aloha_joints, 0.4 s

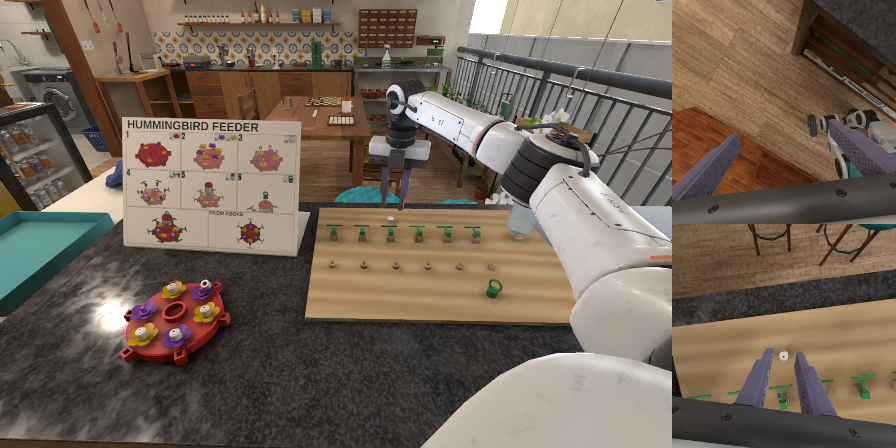R joints 91 59 -79 50 -101 95 -132, 533 -581 65, 6 -8 -100, -84 -54 0, 32. L joints 0 128 18 97 131 -100 17, 352 408 278, 0 0 -100, 0 -100 0, 128. Torso joints 370. Base. Head -40 34. Camera 138 -57 438, 63 -53 -56, -65 -76 0
[0.008, 2.240, 0.318, 1.696, 2.287, -1.743, 0.301, 1.00, 1.580, 1.022, -1.386, 0.876, -1.762, 1.655, -2.303, 0.25, 0.370, 0.000, 0.000, 0.000, -0.702, 0.599]

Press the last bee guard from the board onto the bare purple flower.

[0.007, 2.240, 0.318, 1.696, 2.287, -1.743, 0.301, 1.00, 1.568, 1.029, -1.386, 0.888, -1.759, 1.644, -2.297, 0.25, 0.370, 0.000, 0.000, 0.000, -0.700, 0.599]
